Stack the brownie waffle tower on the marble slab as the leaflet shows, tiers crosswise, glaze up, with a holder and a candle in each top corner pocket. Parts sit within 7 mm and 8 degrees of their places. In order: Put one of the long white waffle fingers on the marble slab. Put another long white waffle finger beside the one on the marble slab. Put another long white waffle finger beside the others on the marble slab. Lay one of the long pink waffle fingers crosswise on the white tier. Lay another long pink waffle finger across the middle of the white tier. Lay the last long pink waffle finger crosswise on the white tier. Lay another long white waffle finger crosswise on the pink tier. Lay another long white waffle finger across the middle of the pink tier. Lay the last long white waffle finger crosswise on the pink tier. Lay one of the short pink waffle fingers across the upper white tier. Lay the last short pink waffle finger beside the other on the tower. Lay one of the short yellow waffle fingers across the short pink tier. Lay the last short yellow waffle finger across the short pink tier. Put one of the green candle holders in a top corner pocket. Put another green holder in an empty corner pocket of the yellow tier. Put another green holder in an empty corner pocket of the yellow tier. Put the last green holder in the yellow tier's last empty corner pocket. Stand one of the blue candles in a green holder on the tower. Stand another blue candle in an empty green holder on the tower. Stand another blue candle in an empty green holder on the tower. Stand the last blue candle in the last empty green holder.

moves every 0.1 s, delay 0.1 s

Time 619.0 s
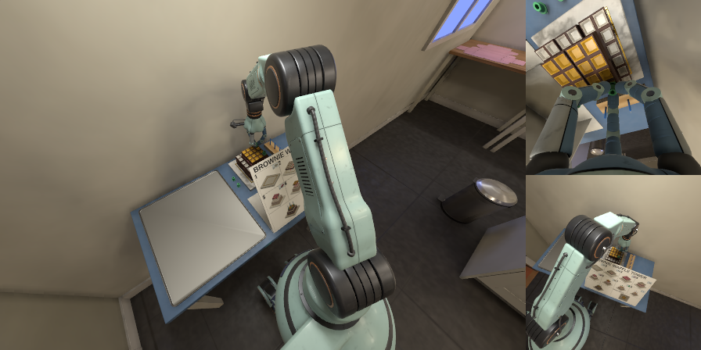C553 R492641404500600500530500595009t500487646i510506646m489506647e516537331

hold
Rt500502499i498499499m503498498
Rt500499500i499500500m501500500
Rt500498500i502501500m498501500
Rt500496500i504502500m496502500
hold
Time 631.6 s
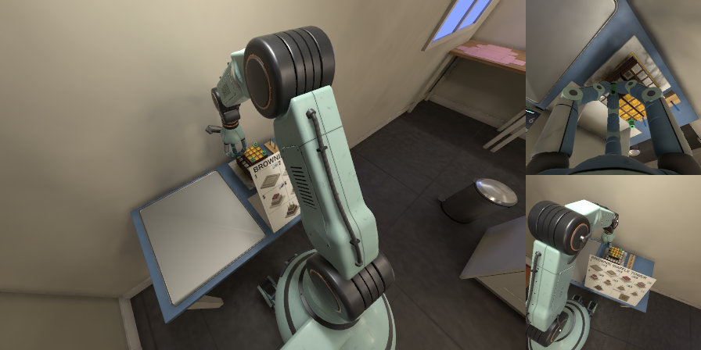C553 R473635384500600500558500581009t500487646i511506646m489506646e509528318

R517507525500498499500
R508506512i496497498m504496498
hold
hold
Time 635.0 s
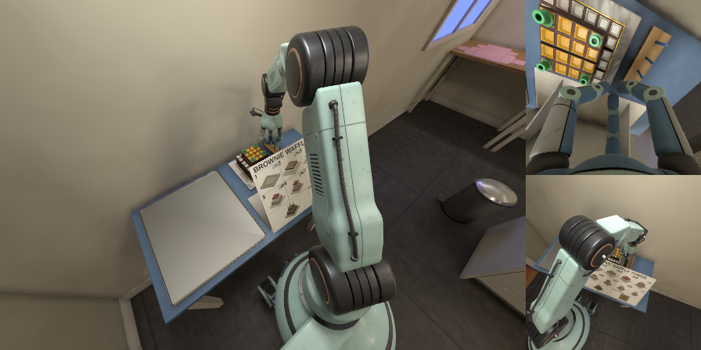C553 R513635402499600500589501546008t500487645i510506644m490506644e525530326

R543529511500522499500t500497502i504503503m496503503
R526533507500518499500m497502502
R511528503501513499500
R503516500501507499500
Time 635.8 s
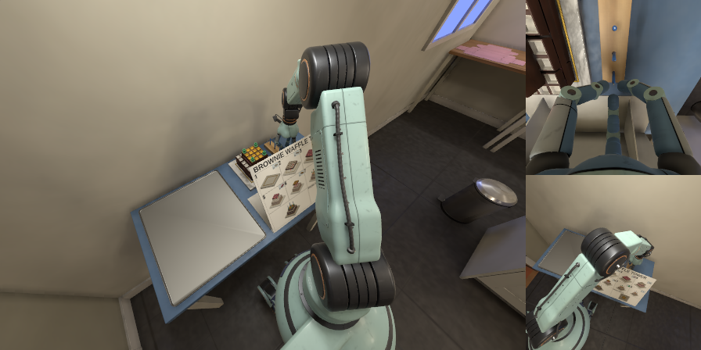C553 R529650406500600500599500514015t500484647i513508647m487508646e532537335

R500504500
R500510500
R500517500
R500521501
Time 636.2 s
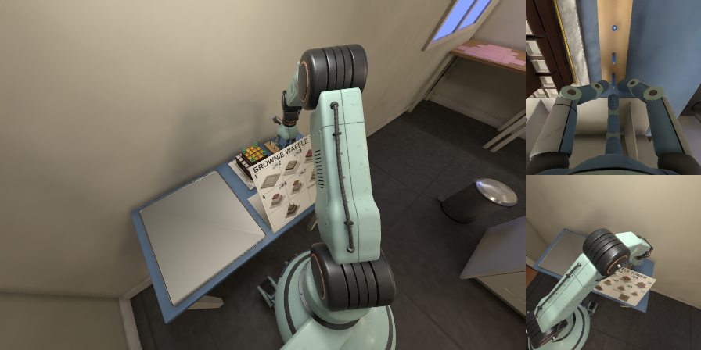C553 R529653406500600500599500514015t500484647i513508647m487508646e532538336

R500521500
R500518500
R500514500
R500508500
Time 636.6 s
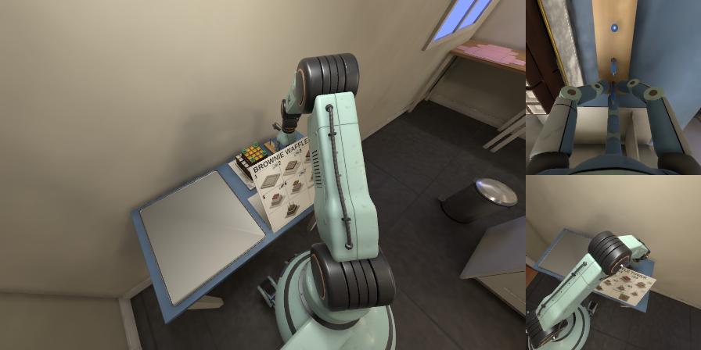C553 R529662406500600500599500514015t500484647i513508647m487508646e531542339

R500504500
hold
hold
Rt500506500i495497500m504498500
hold
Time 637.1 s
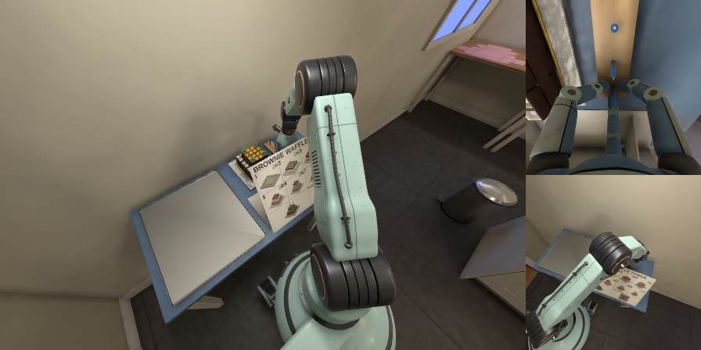C553 R529663406500600500599500514015t500484647i513508647m487508646e531544340

Rt500506500i495497500m504498500
Rt500506500i495497500m504497500
Rt500506500i495497500m504497500
Rt500502499i497498498m502499499
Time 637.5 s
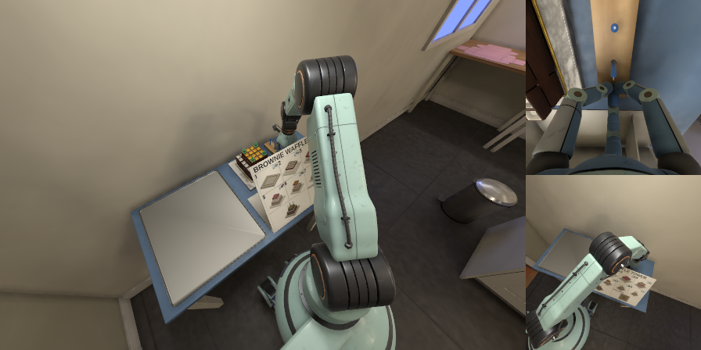C553 R529663406500600500599500514004t500491647i509505647m490506647e531544340

Rt500504497i493496495m506497496
Rt500507495i490494493m509495493
Ri491495495m509495495
hold
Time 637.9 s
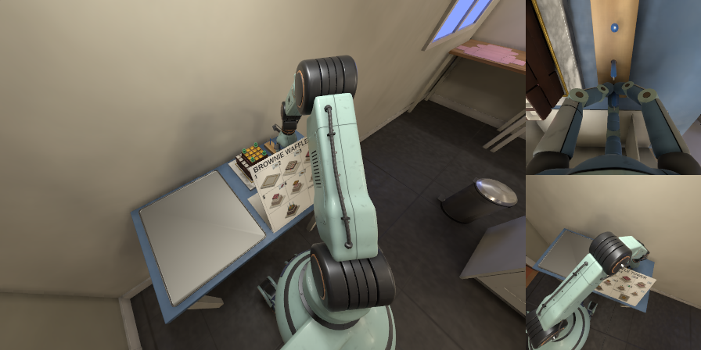C553 R529663406500600500599500514002t500492647i507504647m491505646e531544340

Rt500506497
hold
hold
R500488500
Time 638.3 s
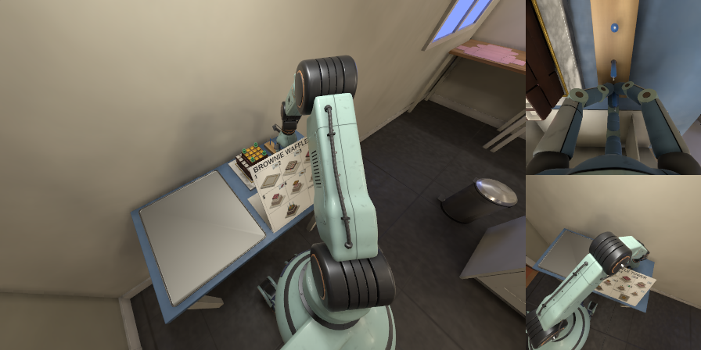C553 R529663406500600500599500514001t500493646i507504647m491505647e531544340

R499474500
R497460498
R494452496
R488449492
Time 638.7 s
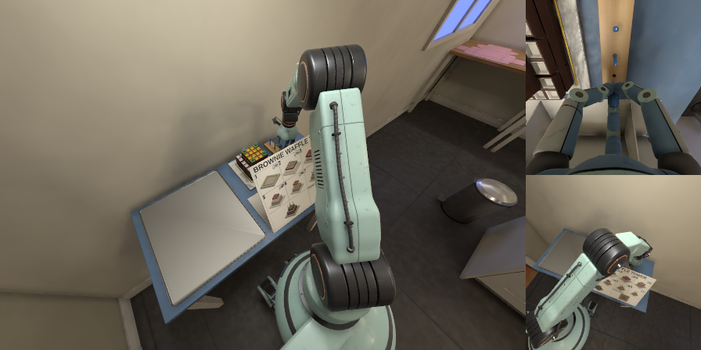C553 R528650405500600500599500514001t500493646i507504647m491505647e531538335

R480453487
R471463481499499500500
R463474476
R458486473
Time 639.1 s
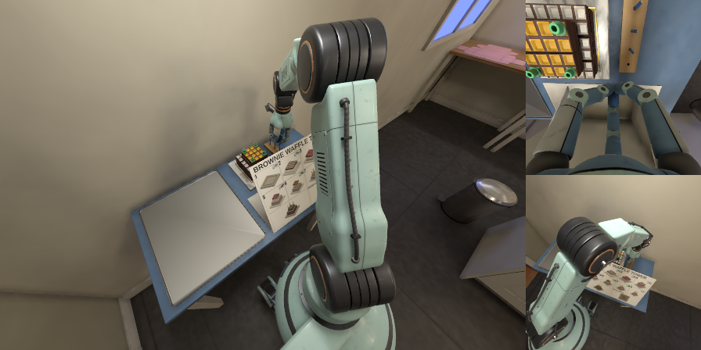C553 R517631398500600500599500515001t500493646i507504647m491505647e529527324

R456494472
R454498470500499500500
R456500471
R466504478
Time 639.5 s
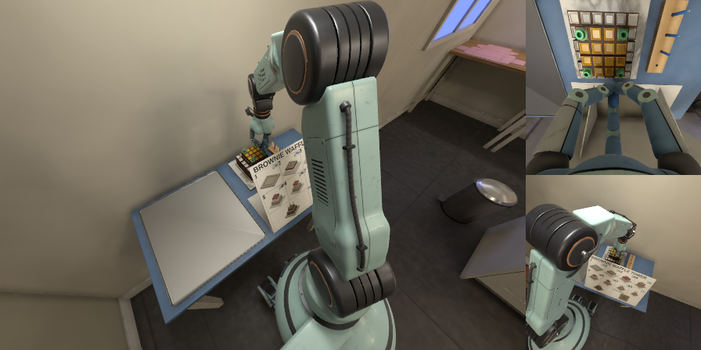C553 R498629385501600501599499516001t500493646i507504647m491505647e522522315

R478508486
R489506493
hold
hold
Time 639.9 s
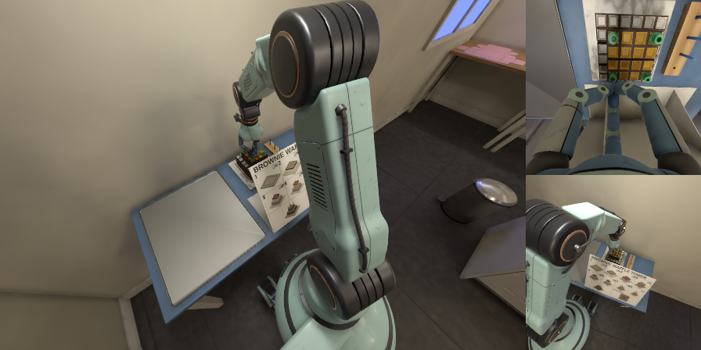C553 R489631380501600500599499516001t500493646i507504647m491505647e518521312

hold
hold
R499501501
R499502501
R500503501
